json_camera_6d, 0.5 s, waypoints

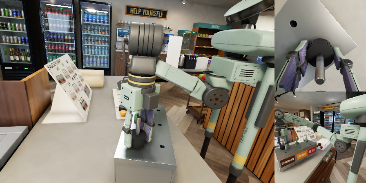R -1 120 408, -7 94 33, -76 16 -63, 46. Base. Camera 397, 8 -94 -34
{"arm": {"position": [-0.001, 0.120, 0.408], "rotation": [0.649, 0.299, -0.699, -0.757, 0.164, -0.633], "gripper": 0.046}, "base": [0.000, 0.000, 0.000]}

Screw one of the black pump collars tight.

{"arm": {"position": [-0.002, 0.121, 0.408], "rotation": [-0.360, 0.283, -0.889, -0.930, -0.181, 0.319], "gripper": 0.037}, "base": [0.000, 0.000, 0.000]}
